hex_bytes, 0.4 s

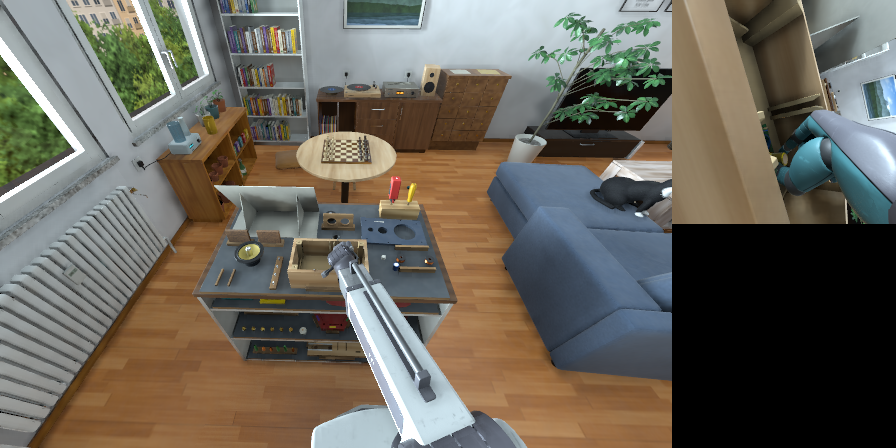R 49 819 642, 42 89 16, -36 0 93, 0, tips 15 36 121, 16 64 122, 7 32 70, -8 29 64, -17 31 56. Base. Camera 879, 0 69 73, 100 0 0

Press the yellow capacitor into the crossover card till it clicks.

8067F68047D47F9815FF78278C679182D72379D801810807800800800800800800800800800
